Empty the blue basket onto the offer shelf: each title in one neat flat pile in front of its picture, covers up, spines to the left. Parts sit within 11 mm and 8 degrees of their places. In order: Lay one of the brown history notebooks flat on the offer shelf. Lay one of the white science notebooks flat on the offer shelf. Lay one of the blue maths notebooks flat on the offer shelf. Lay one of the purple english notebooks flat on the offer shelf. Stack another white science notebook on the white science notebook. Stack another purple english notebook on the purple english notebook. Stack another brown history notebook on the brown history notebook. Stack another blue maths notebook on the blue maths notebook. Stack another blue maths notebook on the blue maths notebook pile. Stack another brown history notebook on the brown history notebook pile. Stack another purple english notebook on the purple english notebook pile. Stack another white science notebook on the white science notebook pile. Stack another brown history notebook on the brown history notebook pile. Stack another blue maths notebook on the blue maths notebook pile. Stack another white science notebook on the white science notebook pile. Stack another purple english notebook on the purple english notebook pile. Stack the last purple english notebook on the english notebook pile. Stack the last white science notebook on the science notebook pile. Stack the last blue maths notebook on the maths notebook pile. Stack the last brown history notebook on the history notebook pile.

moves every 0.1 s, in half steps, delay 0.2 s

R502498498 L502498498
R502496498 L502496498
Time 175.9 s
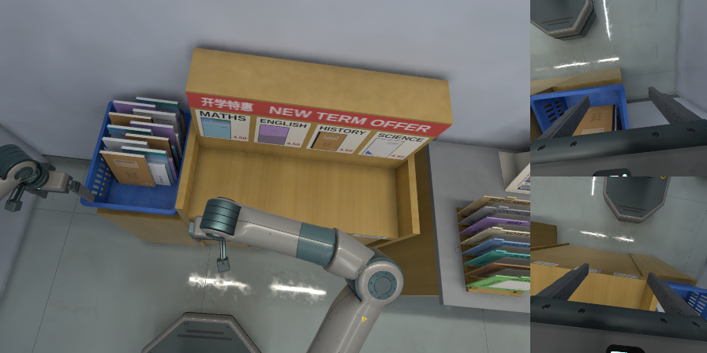C570 R493730283500600500400500509128e572675255 L373754320500600500400500508128e326698249

R502490498e498496502 L502490498e504492504
R502482498e500486502 L502480498e504484504
R502472496e500476502 L502470498e504474504
R502464496e500468502 L502462498e504466504
R502456498e498460502 L502454498e504458504
R502446498e498454502 L502444498e504452504
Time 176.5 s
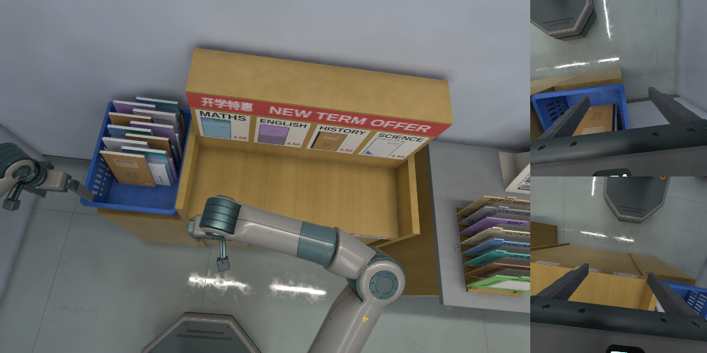C570 R493727283500600500400500509128e572671255 L373751320500600500400500508128e326693249

R502438498e496450502 L502438496e504448504
R502440496e498450502 L502438496e504450504
R502444496e498450502 L502442498e504450504
R502448498e498452502 L502446498e504450504
R502450498e498454502 L502448498e504450504
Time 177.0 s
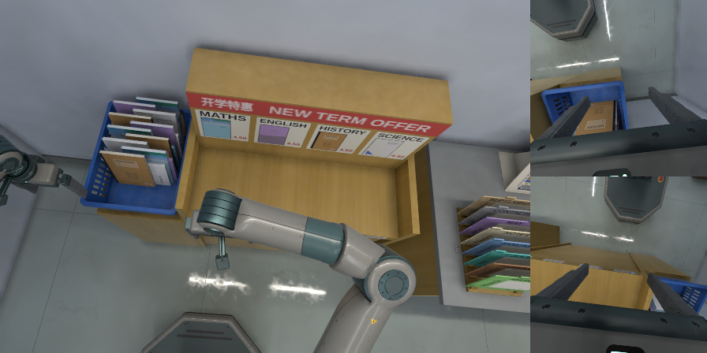C570 R493714283500600500400500509128e572659255 L373738319500600500400500508128e326682249

R502452498e498456502 L502452498e504454504
R502454496e498458502 L502454498e504456504
R502454498e498460502 L500454498e504458504
R502458498e498462504 L502456498e504460504
R502454498e498458504 L502452496e504458504
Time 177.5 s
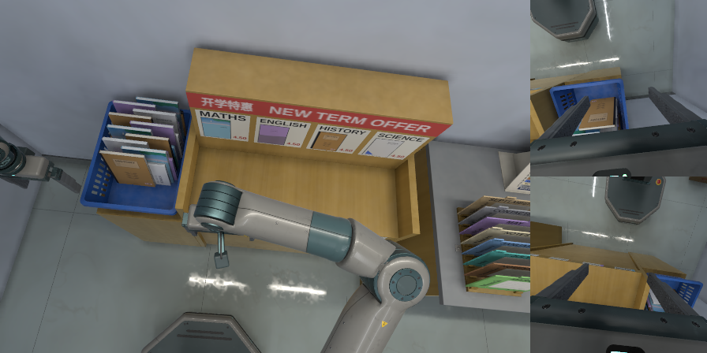C570 R493703283500600500400500509128e572649255 L373728320500600500400500508128e326671249

R502452496e498456504 L502452496e504454504
R502450496e498454502 L502450498e504452504
R502452496e498456502 L502450498e504454504
R502452498e498458502 L502450498e504456506
R502452498e498458504 L502450498e504456504
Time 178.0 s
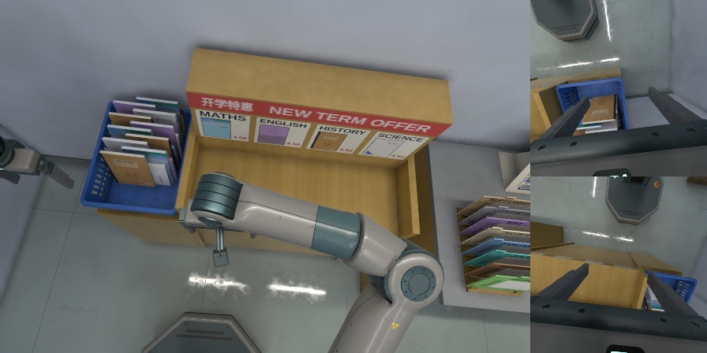C570 R493693283500600500400500509128e572638255 L373717320500600500400500508128e326661249

R502452498e498456504 L502452498e504454504
R502450498e498454502 L502448496e504452504
R502454496e498456502 L502452496e504454504
R502454496e498458502 L502452496e504456504
R502456496e498460504 L502456498e504458506
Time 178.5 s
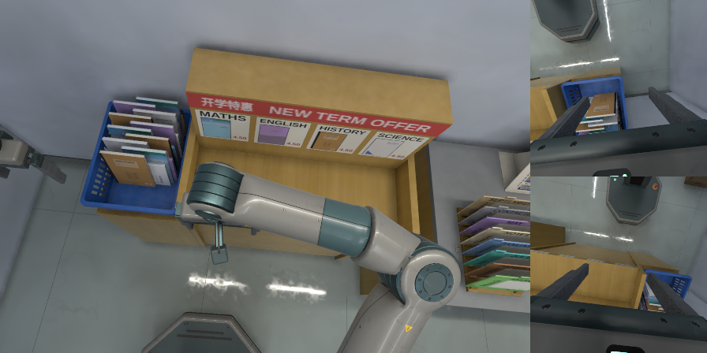C570 R493682284500600500400500509128e572627255 L373707320500600500400500508128e326650249

R502452498e498458504 L502452498e504454506
R502450498e498454504 L502450498e504452506
R502446498e498450502 L502444498e504448504
R502444496e498450502 L502442496e504448504
R502446496e498452502 L502444496e504450504
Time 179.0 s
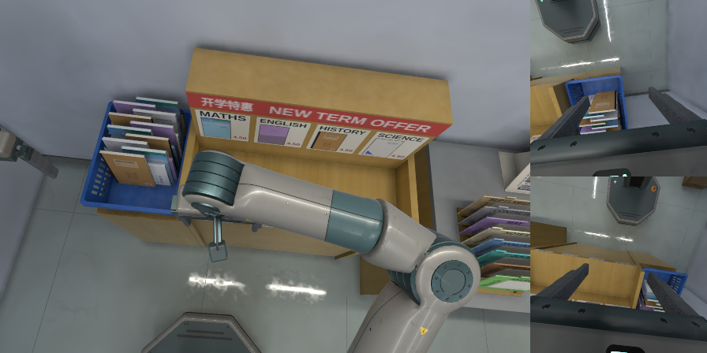C570 R493672284500600500400500509128e572617255 L373696320500600500400500508128e326639249

R502448496e498454502 L502446496e504452506
R502452498e498456504 L502450498e504454506
R502448498e498454502 L502448498e506450506
R502452498e498456502 L502452498e504452506
R502454496e500458502 L502454498e504454506
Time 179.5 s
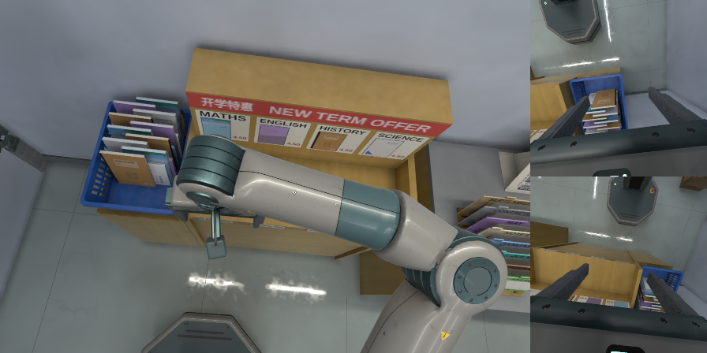C570 R493660283500600500400500509128e572605255 L373685320500600500400500508128e326628249

R502460496e500460504 L502460496e504458506
R502468496e500466504 L502466496e504462506
R502478498e500478504 L502476496e504474506
R502486498 L502484498
L502492498
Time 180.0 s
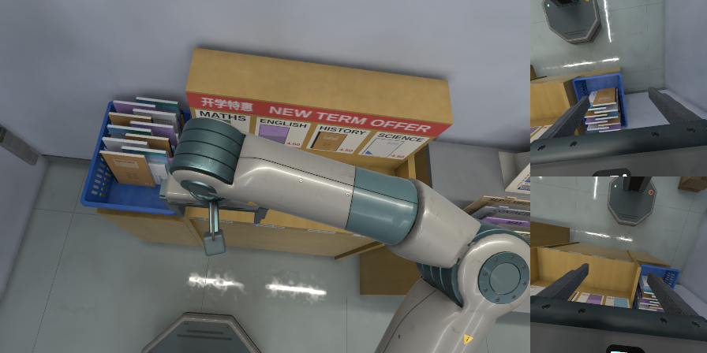C570 R493652283500600500400500509128e572596255 L373676320500600500400500508128e326619249

hold
hold
hold
R504498496 B501501500
B506504498
B515509494
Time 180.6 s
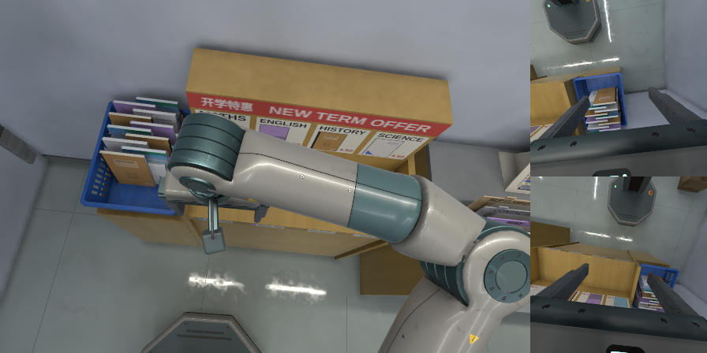C570 R492651284500600500400500509128e572596256 L373675320500600500400500508128e326618249

B524515491
R498502508 B532520488
B539524485
B544526483
B547528483
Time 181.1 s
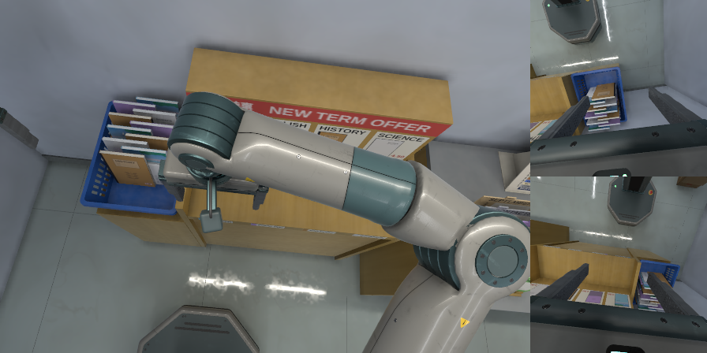C570 R491651295500600500401500512128e568596266 L372675335500600500401500511128e323619269

B548529482
B548529482
B545527483
B541525485
B534521487
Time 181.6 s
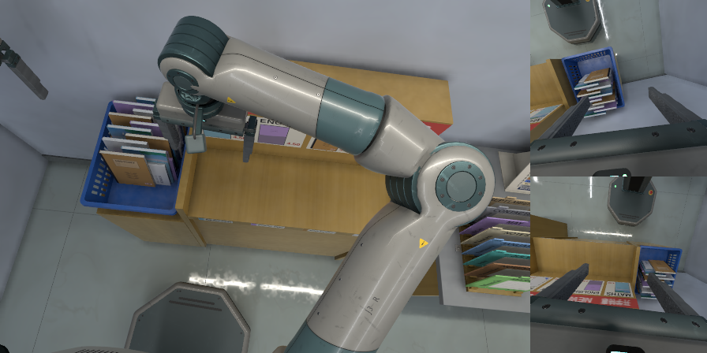C570 R487651317500600500402500518128e564596282 L371675364500600500402500518128e318618298

B527516490
B518511493
B509506496
hold
hold
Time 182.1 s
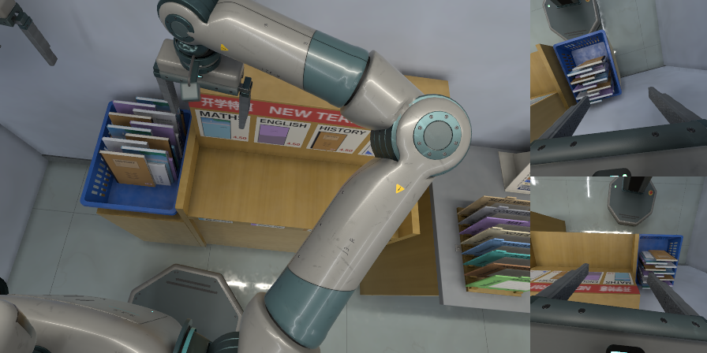C570 R486651335500600499402500522128e561596295 L372675387500600499402500522128e315618323

hold
hold
hold
hold
hold
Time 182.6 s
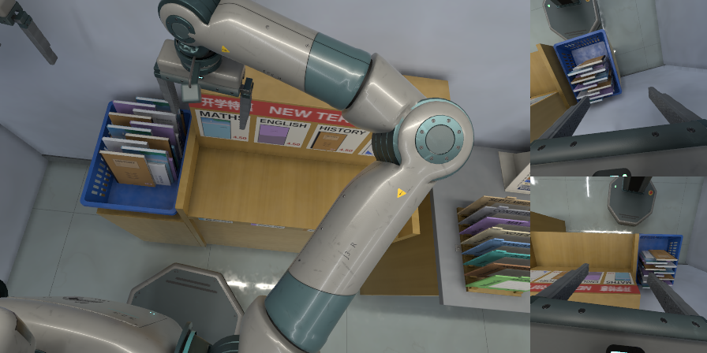C570 R486650334500600500402500522128e560596296 L372675386500600500402500522128e316618323

hold
R502504488494506506460 L508502486496504500460
R502516484486514512460 L517514476490510498460
R505532478471526521460 L529532461480520496460
R507544470459536531460 L539544445470530491460
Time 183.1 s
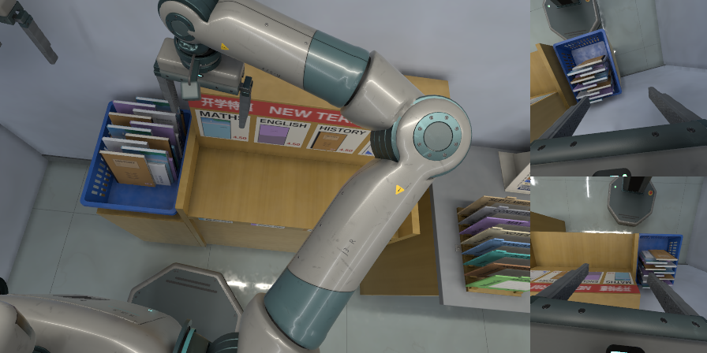C570 R485651333498600498403499524102e561597296 L372675385500600498403501523114e316619324

R507550462451546537460 L546554431466540489460
R507550458445550539482 L548554423464548487472
R505546458441552539500e559592475 L546556421468554485500
R503540460439552537500e555590471 L542554423472560483500
R505538464437552532500e553590465 L536556431478564481500
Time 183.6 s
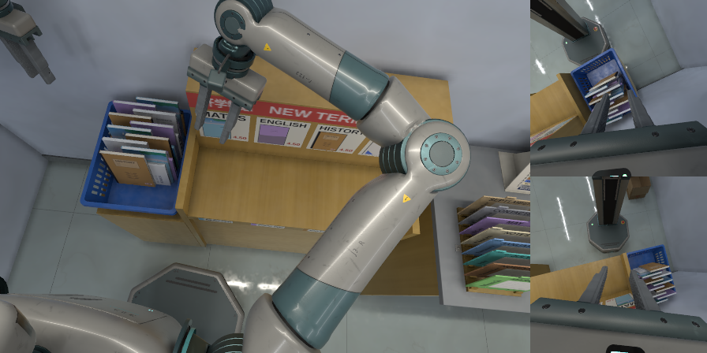C570 R486661327469590470417490555040e574616292 L381687373503597475414516548040e320626328

R505536466433550530500e547592465 L530554439482568480500e524534521
R507536470431550528500 L525556447489568478500e520532516
R509534472429548528500 L523556455495568478500
R513534474427546526500 L519562460500568480500
R515532476423544526500 L519566468506570480500
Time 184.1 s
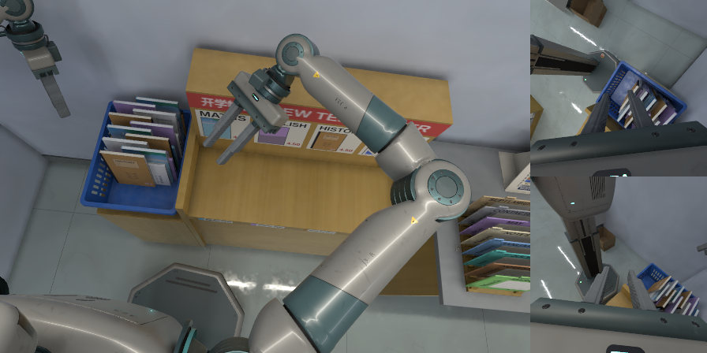C570 R487670320433556451447510584040e585635283 L388700359500592460451535580040e323633331

R517532478421542524500e531578447 L516576480514568482500
R516532480421540524500 L516584490522562485500
R520532482419536524500 L518592498528552487500
R522534485419534526500 L518594506532538489500e494536494
R526536487417532526500 L518596512536520491500e492534492
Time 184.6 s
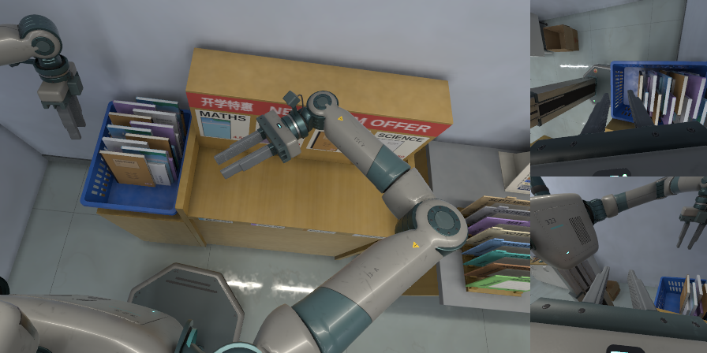C570 R491678315410512458469553579040e593653269 L393717354494595470503530595040e324642331

R530536491417530528500 L518596516536506491500
R534538491415526530500e514556438 L514594512530494491500
R536540493415526532500e512550438 L512588510524488493500
R538544493415524532500 L506580506514488494500
R542548493417522534500 L502570502508492496500
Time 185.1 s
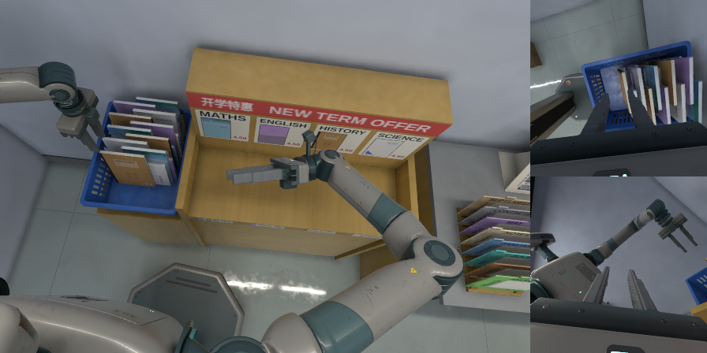C570 R498686313405471486468587538040e597667254 L396739357498600495514505599040e321651329

R546550493417520536500 L500552500
R548554491417520538500 L500534500
R550558491419520542500e503528442 L500516500
R554562491421520544500
R554564489421518546500
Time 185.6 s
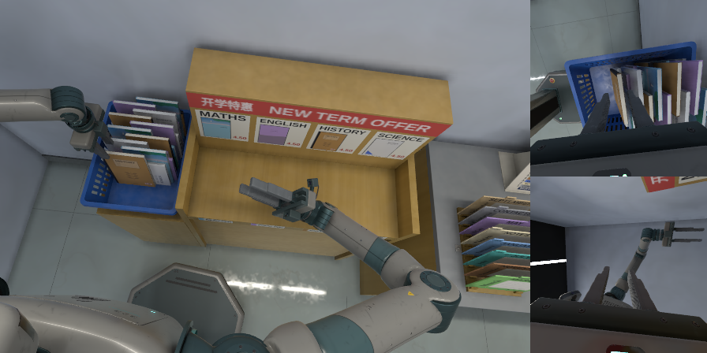C570 R508698312418450528446583487040e599675239 L397752358500600500510500600040e322657328

R558566487423518548500
R558568483425520550500
R562572482427522552500e503508454
R565574478431524556500
R565576476433526558500
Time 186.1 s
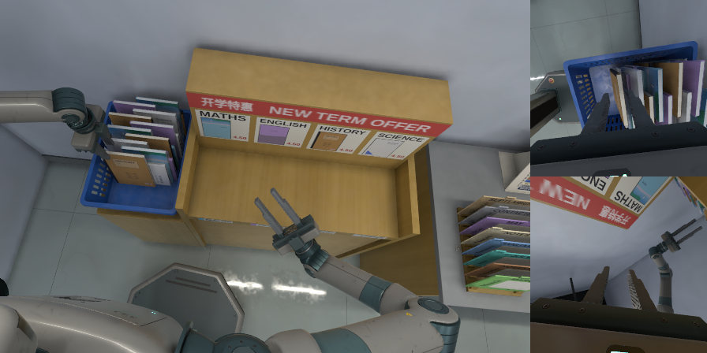C570 R520711310441453566420544460040e599678228 L397753358500600500510500600040e322657328

R565578472439528557500
R563574468443528553500
R549560471457522543500
R535540479469516529500
R516522488484510516500
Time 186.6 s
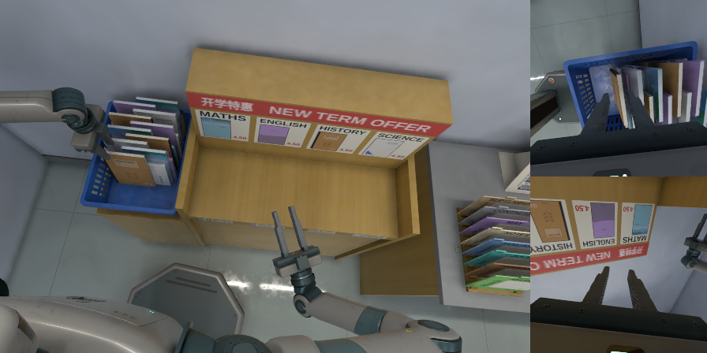C570 R536730303477478595406480472040e600679217 L397752358500600500510500600040e322657328

R506508494
hold
hold
hold
hold
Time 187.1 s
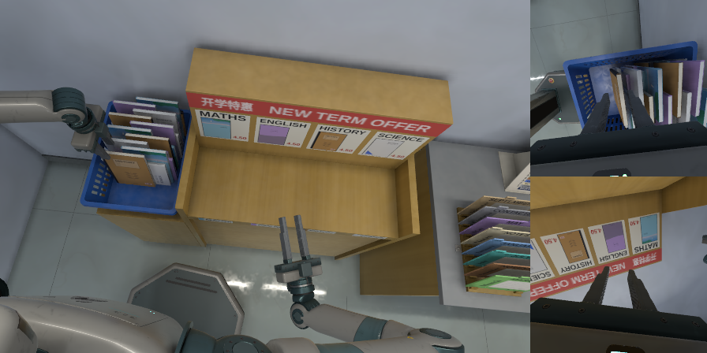C570 R539735301484486598407468481040e600679215 L397752358500600500510500600040e322657328

R498496498 L498498496
L498496496
R498496498
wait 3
R492506504496500512500e498506514 L496518500
R486516510489502530500 L492540502
R472534519477506557500 L492566500
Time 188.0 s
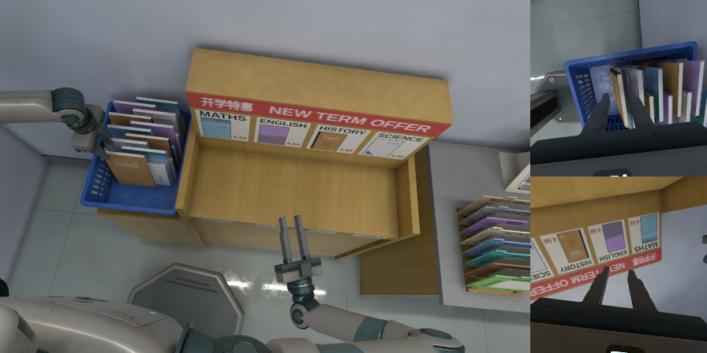C570 R539734301484486598407468481040e600679216 L397752358500600500510500600040e322657328

R459548527468508581500 L494576498
R447554527464508599500 L494572486
R441550525465508607500e475544533 L495560474
R440538517471506609500e477538529 L495540464
R440528513477506609500e479534526 L495522460
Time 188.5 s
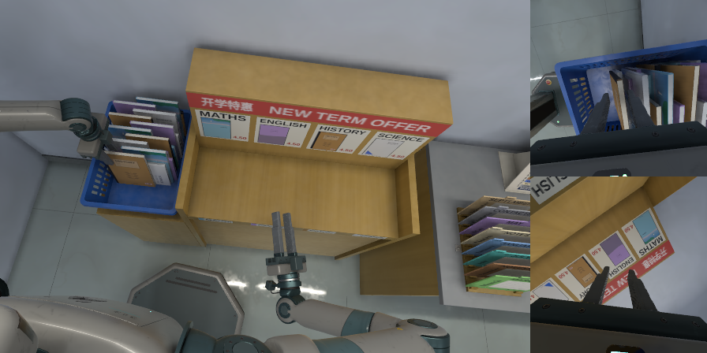C570 R531744307493500600439421496040e596688221 L396767357500600500510500600040e324665327

R444516507483502606500e482530516 L497510470
R446508503490500600500e484526510 L498502484500502500460
R448498497496498594500e484526506
R448490493502494590500e482526504 L500500498
R446480489510488584500e480528506
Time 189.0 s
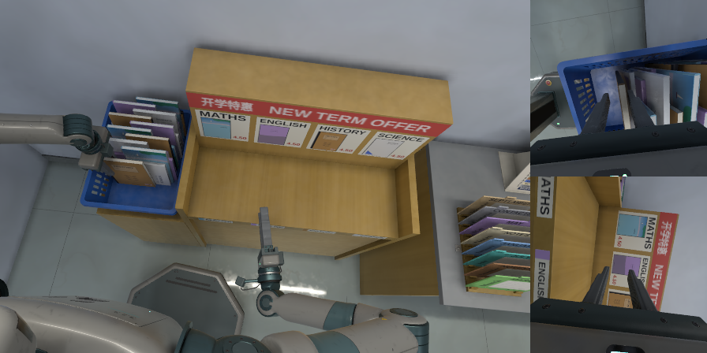C570 R518749309491508599517402510040e591695225 L395771351500600500510500599014e323667326

R442472485520482575500e476532509 L500496498
R435462478533474557500e470540515 L500480498
R429456472547470537500e461548525 L500458496
R425458468560470511500e453552535 L500420496
R425468466568474486500e447554543 L498388492
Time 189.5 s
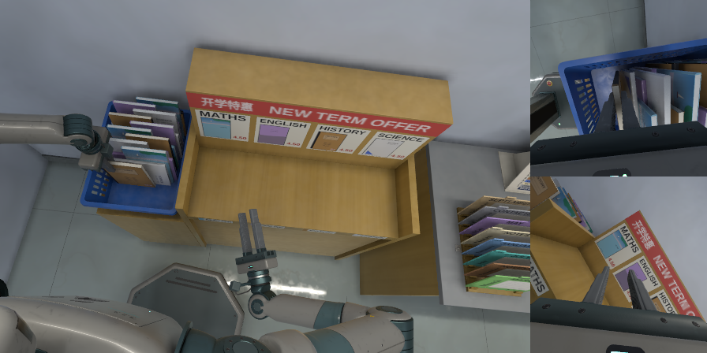C570 R505743307478486597567426504040e585703227 L395770351499600500511500599012e322666326

R427484472573486462500e443554545 L500364490
R428502480575500444500e439552543 L500356488e476428497
R432522492572518434500e437552534 L506358488494496498500e482430500
R440536503564530432500e439548525 L514362484486492494500e490436502
R454538507547530445500 L531374479474486489500e502452508
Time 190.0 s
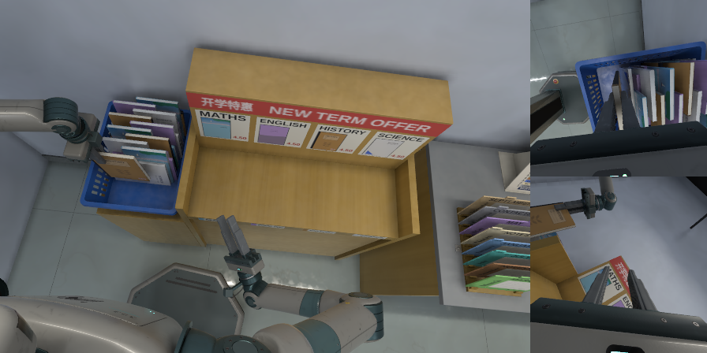C570 R489739301458447574550419470040e572715236 L395744349500600500511500599012e317652325

R472528507531524461500 L547388473462482485500e512464514
R486516504515514478500 L569414468454476481500e529484525
R496506502 L591442462451474479500e543500533
L613472459449472479500
L627494455449474479500
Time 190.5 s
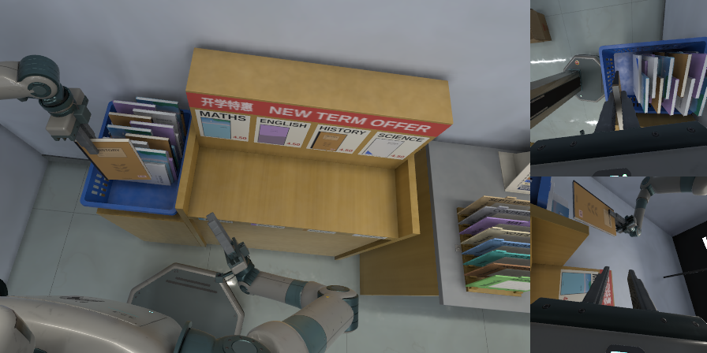C570 R481746303451442565514421440040e565721238 L404720344511596476499524597012e320645329

L635508455449472477500
L635512455449472477500
L633512455451472477500e569572524
L625512459453476479500
L599508468462480483500
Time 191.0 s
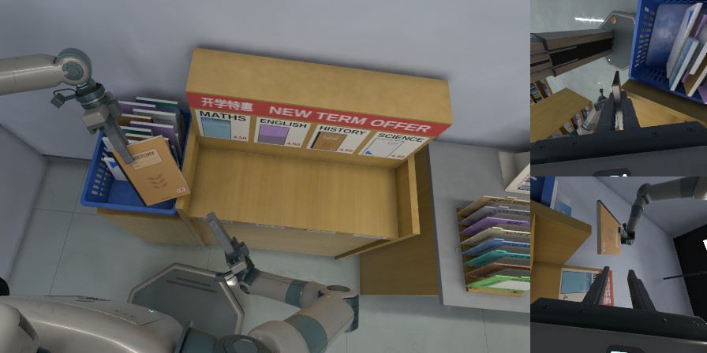C570 R481746303451443566514421441040e565721238 L433720335534576444488562577012e335658336

L569506478474486489500
L536500489488492494500
L514498492
hold
hold
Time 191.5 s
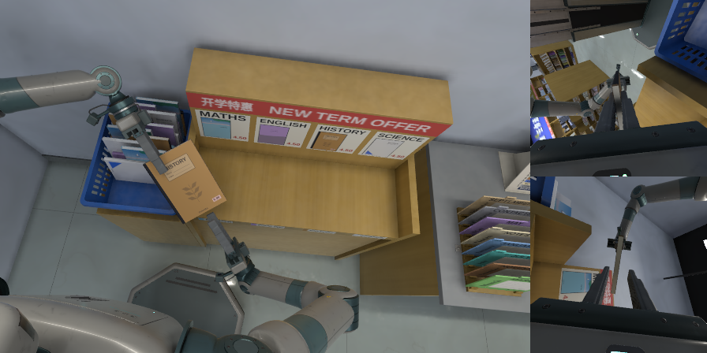C570 R481746303451443566514421441040e565721238 L451721329548558434486579560012e343667337

L498498498498500498500
hold
hold
R484482518500500502500
R467468535502500502500
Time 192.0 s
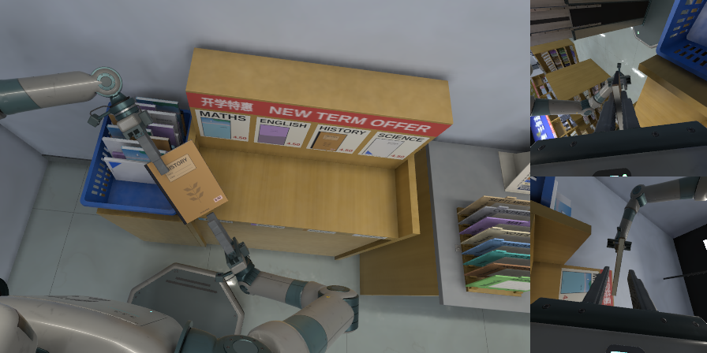C570 R481746303451443566514421441040e565721238 L451722329548558434486579559012e343667337

R455454551
R457454551
R471466535
R488484514500500500460
hold
